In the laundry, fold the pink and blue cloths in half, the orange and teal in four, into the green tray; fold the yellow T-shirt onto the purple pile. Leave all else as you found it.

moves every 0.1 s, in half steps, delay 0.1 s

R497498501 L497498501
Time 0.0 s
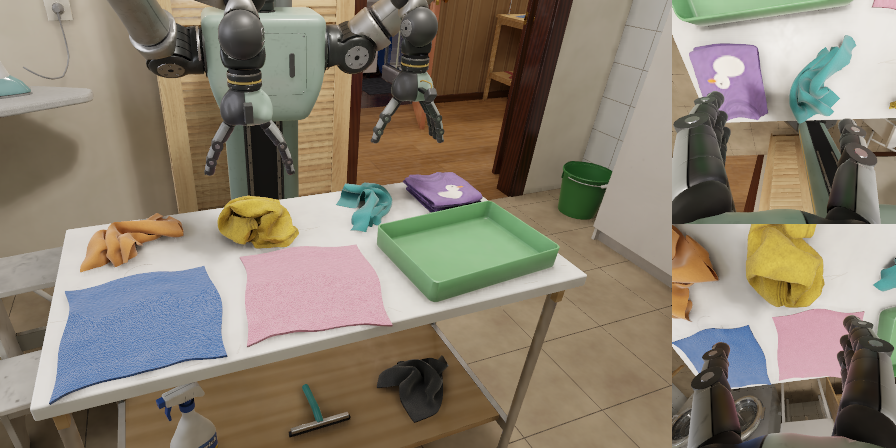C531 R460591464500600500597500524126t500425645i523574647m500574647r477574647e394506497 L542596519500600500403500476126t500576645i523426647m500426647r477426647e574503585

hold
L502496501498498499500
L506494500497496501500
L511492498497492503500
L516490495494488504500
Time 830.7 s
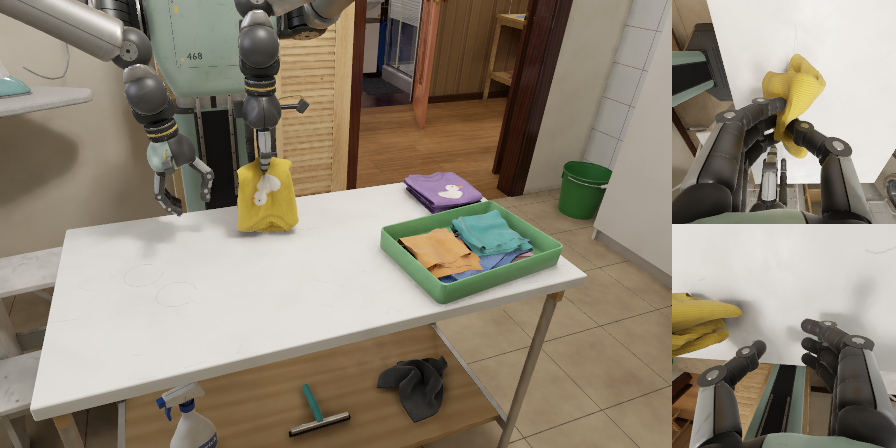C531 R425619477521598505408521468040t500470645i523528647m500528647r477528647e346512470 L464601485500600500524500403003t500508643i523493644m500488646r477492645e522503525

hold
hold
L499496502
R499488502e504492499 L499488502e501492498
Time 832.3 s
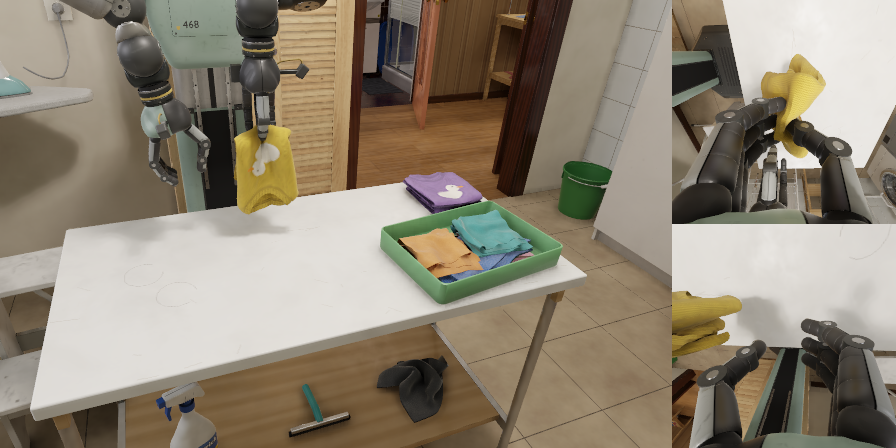C531 R425601477521598505408521468040t500470645i523528647m500528647r477528647e346494470 L464584485500600500524500403003t500508643i523493644m500488646r477492645e522486525

hold
hold
hold
hold
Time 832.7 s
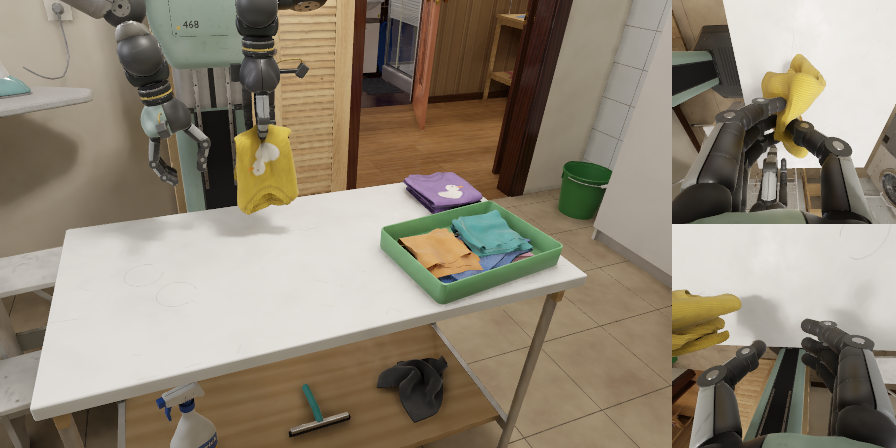C531 R425601477521598505408521468040t500470645i523528647m500528647r477528647e346494470 L464583486500600500524500403003t500508643i523493644m500488646r477492645e522486525

hold
hold
hold
hold
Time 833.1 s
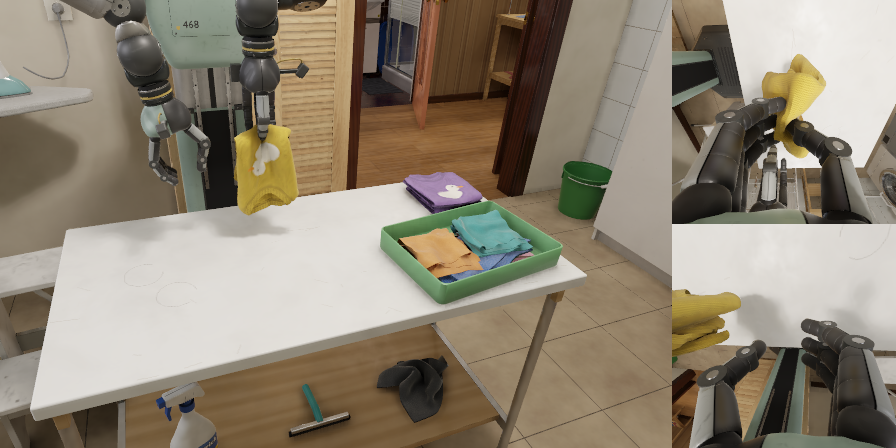C531 R425601477521598505408521468040t500470645i523528647m500528647r477528647e346494470 L464583486500600500524500403003t500508643i523493644m500488646r477492645e522486525

hold
hold
hold
hold
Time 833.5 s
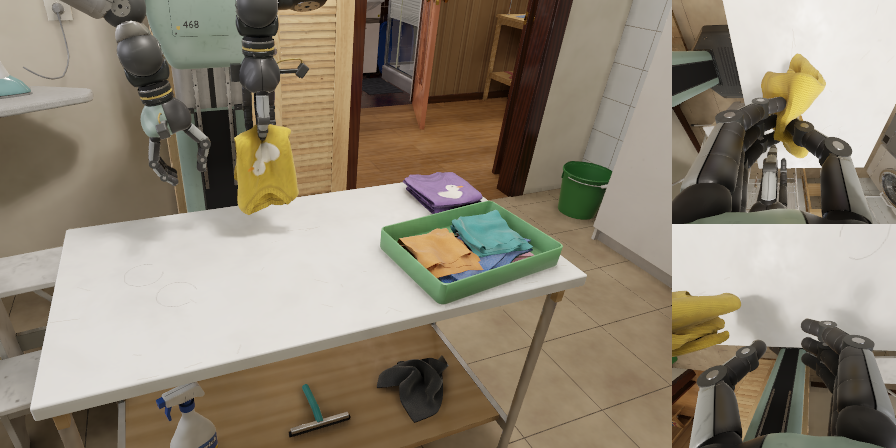C531 R425601477521598505408521468040t500470645i523528647m500528647r477528647e346494470 L464583486500600500524500403003t500508643i523493644m500488646r477492645e522486525

hold
hold
hold
hold
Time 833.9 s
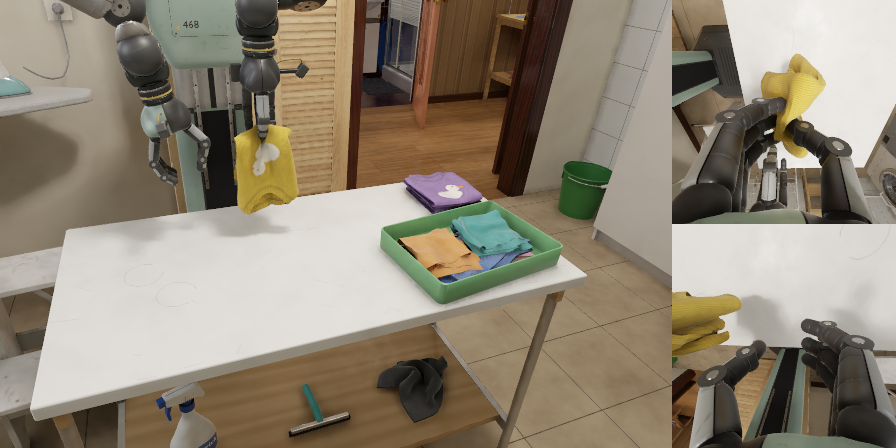C531 R425601477521598505408521468040t500470645i523528647m500528647r477528647e346494470 L464583486500600500524500403003t500508643i523493644m500488646r477492645e522486525

hold
hold
hold
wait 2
B500505502
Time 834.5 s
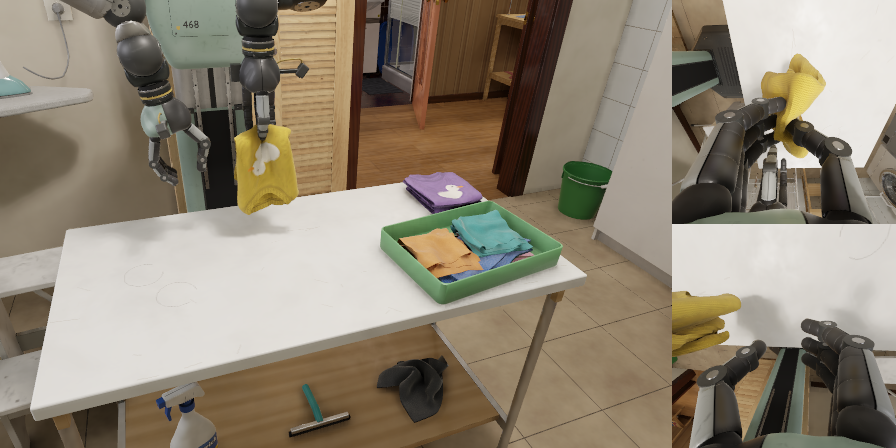C531 R425601477521598505408521468040t500470645i523528647m500528647r477528647e346494470 L464583486500600500524500403003t500508643i523493644m500488646r477492645e522486525

B502516508
B503529514
B504542520
B504551525
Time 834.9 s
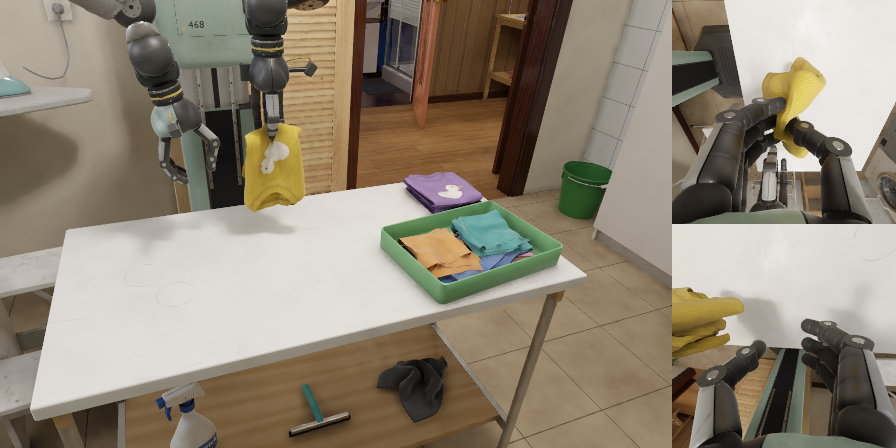C531 R433601478521598506408522466040t500470645i523528647m500528647r477528647e355494470 L471583488501600500526500403003t500508643i523494644m500488646r477492645e530486529

B504557527
B504560529
R493498501500500500500 B504558528
B504553526
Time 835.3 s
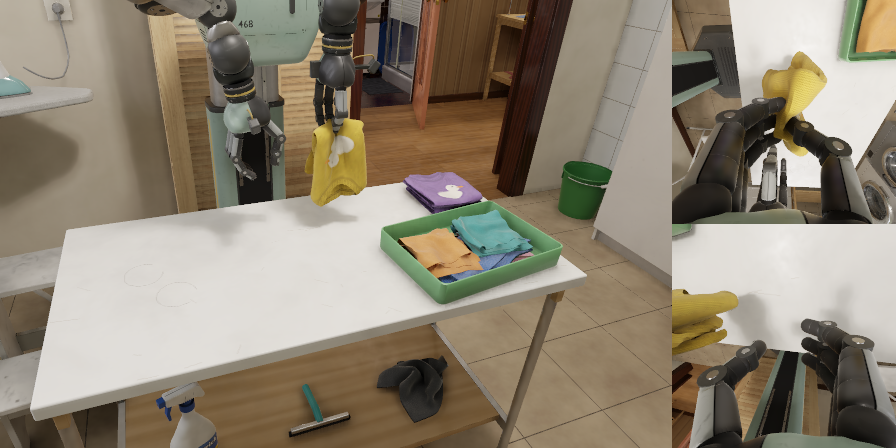C531 R466601488520598507411521459040t500470645i523528647m500528647r477528647e388494472 L504584501500600500534500406003t500508643i523494644m500488646r477492645e557486546

B504545522
B503533517
B502519510
hold
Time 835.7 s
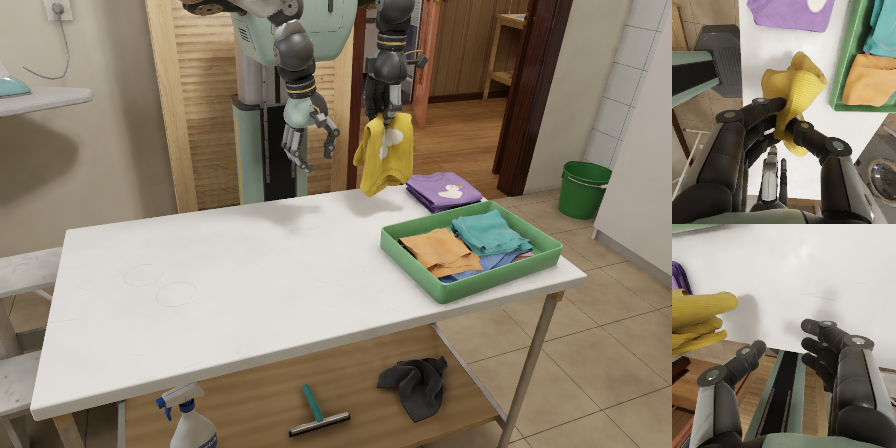C531 R493601497519598508414520453040t500470645i523528647m500528647r477528647e414494476 L529584513499600500540500408003t500508643i523494644m500488646r477492645e578486561

hold
hold
hold
hold
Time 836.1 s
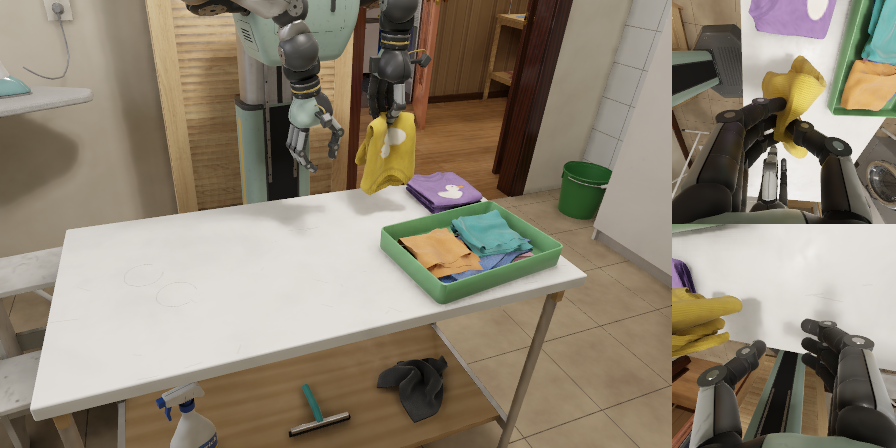C531 R493601497519598509415521452040t500470645i523528647m500528647r477528647e416494477 L529583513500600500540500409003t500508643i523494644m500488646r477492645e580486562

hold
hold
hold
hold
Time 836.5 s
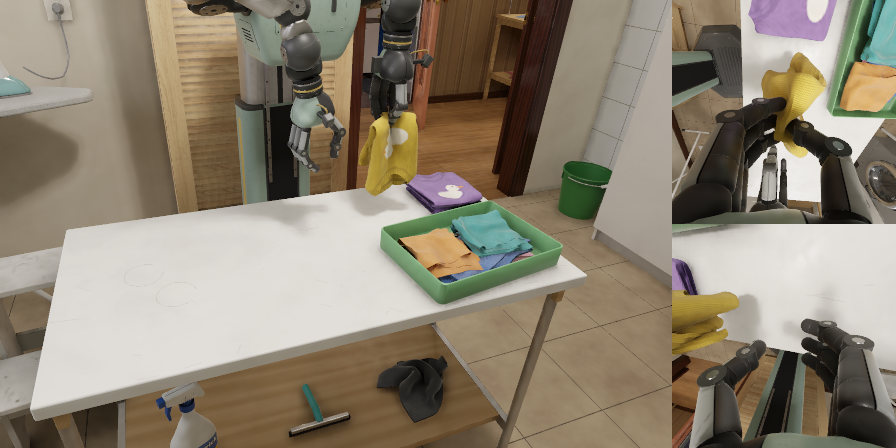C531 R494601498519598509415521452040t500470645i523528647m500528647r477528647e417494477 L531583513500600500541500409003t500508643i523494644m500488646r477492645e580486562

hold
hold
hold
hold
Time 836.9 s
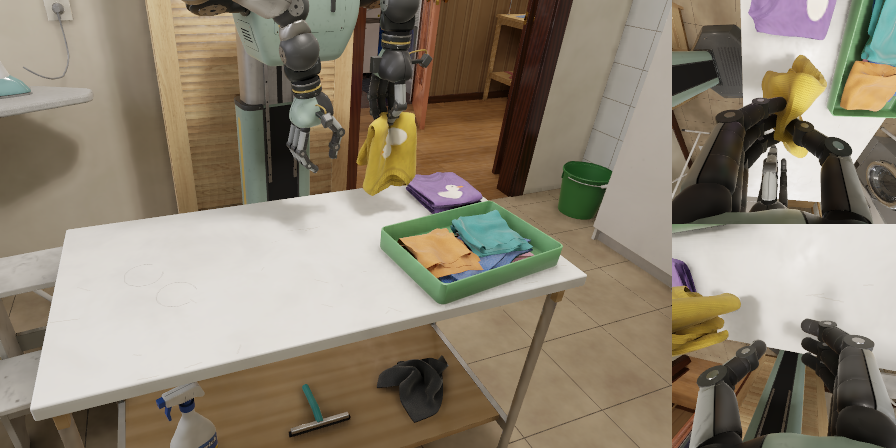C531 R493601498519598509415521452040t500470645i523528647m500528647r477528647e417494477 L530583513500600500541500409003t500508643i523494644m500488646r477492645e580486562

hold
hold
hold
hold
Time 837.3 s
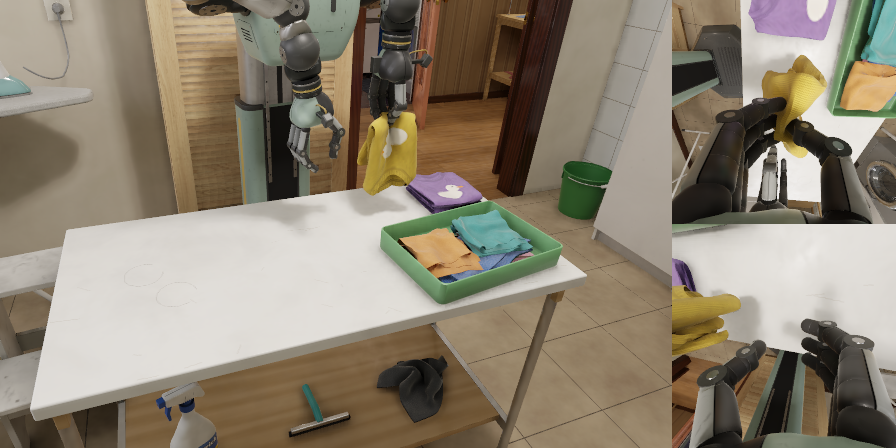C531 R493601498519598509415521452040t500470645i523528647m500528647r477528647e417494477 L530583513500600500541500409003t500508643i523494644m500488646r477492645e580486562

hold
hold
hold
hold
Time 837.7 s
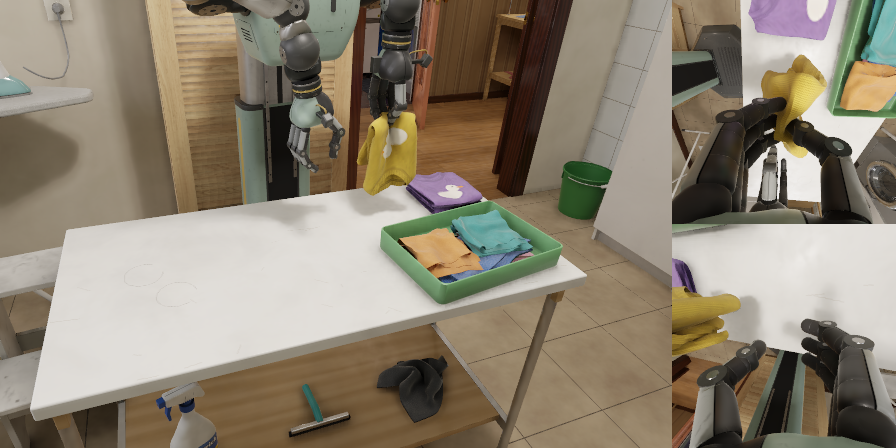C531 R493601498519598509415521452040t500470645i523528647m500528647r477528647e417494477 L530583513500600500541500409003t500508643i523494644m500488646r477492645e580486562

L501498503
L504498505500492500500
L507498508500484500500
L511498513500476500500
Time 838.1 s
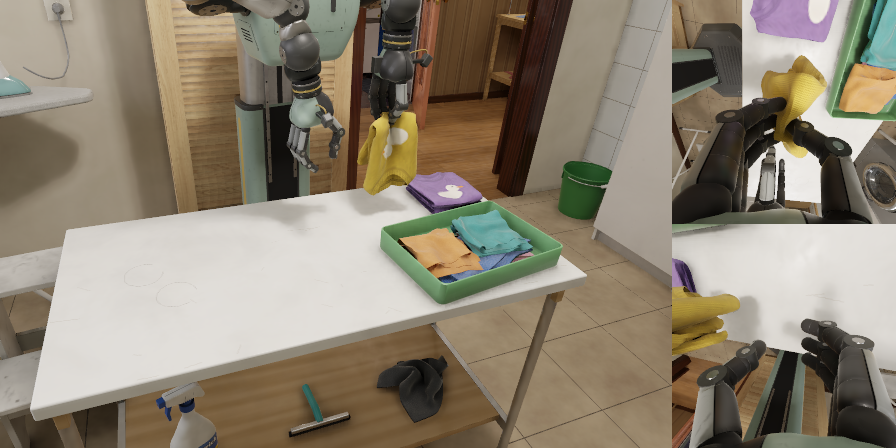C531 R493601498519598509415521452040t500470645i523528647m500528647r477528647e417494477 L531583514500600500544500410003t500508643i523494644m500488646r477492645e581486562

L515498515500470500500
L515498515500466500500
L515498515500466500500
L516498513500466500500e509492514
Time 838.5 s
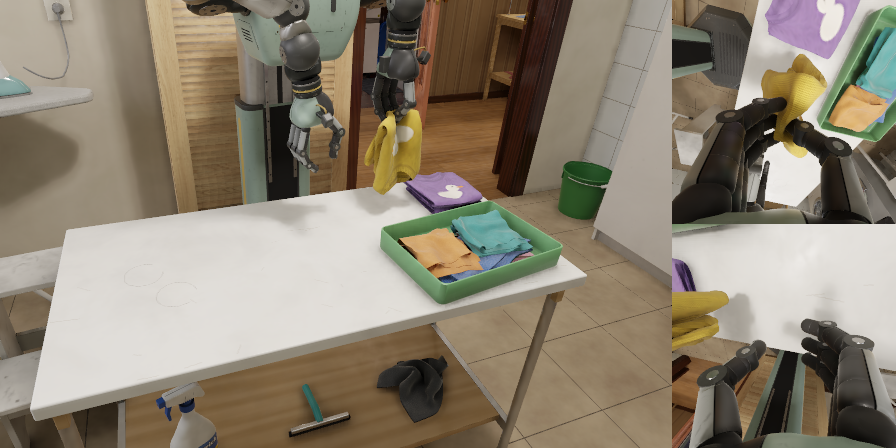C531 R494601498519598509415521452040t500470645i523528647m500528647r477528647e417494477 L534583516500600500564500423003t500508643i523494644m500488646r477492645e584487565

L515500515500466500500e501480516
L515498515500466500500e507488517
L515498515500466500500
L515498515500468500500i500501500
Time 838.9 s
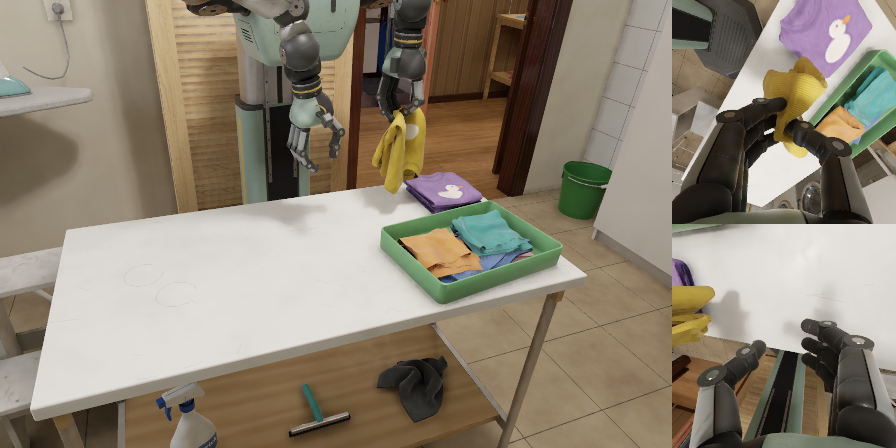C531 R493601498519598509415521452040t500470645i523528647m500528647r477528647e417494477 L537583518500600500580500440003t500508643i523494644m500488646r477492645e585485568

L515498515500466500500
L515498515500466500500t500492497
L513500514500466500500
L513500514502466501500
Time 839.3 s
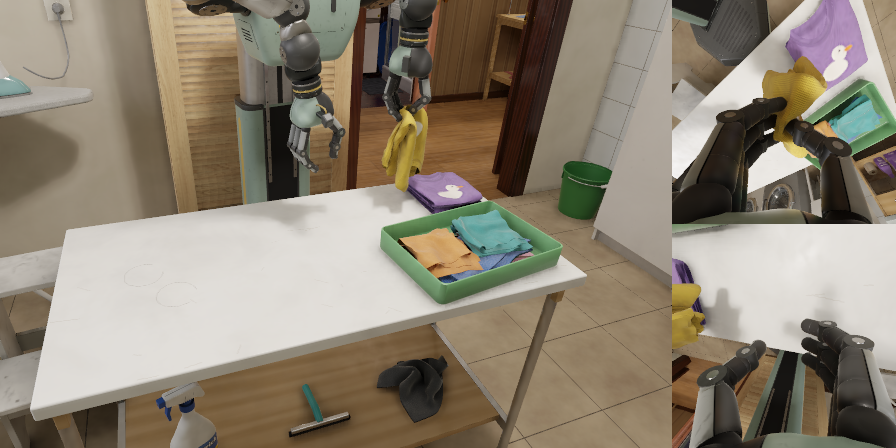C531 R494601498519598509415521452040t500470645i523528647m500528647r477528647e417494477 L540583521500600500592500462003t500508643i523494645m500487647r477492645e589486572

L515498515503468499500i500502499m500508497r500502499e508498511
L515498515503468499500t500492496r500503499e501486512
L512498515503466499500e498482512
L512498515503466499500e503492511
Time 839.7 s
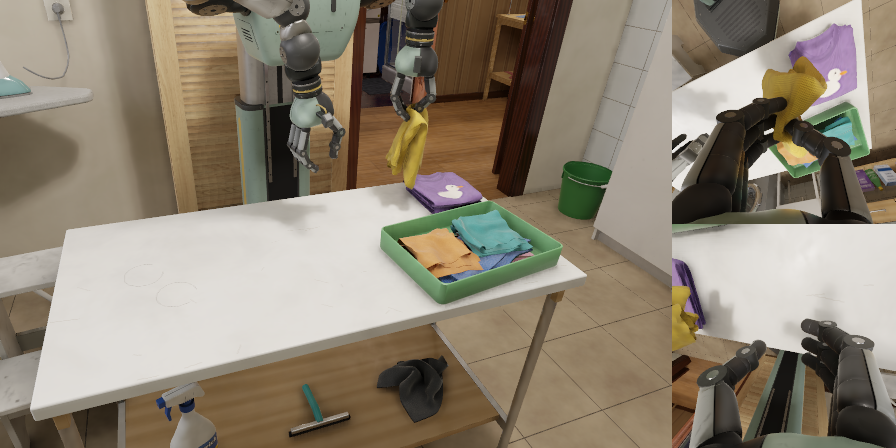C531 R494601498519598509415521452040t500470645i523528647m500528647r477528647e417494477 L543583524500600501599500487003t500507643i523494645m500487647r477492645e591486574

L513498514503466499500e510500512
L513500514503466499500
L515500515503466499500
L514500516503466499500
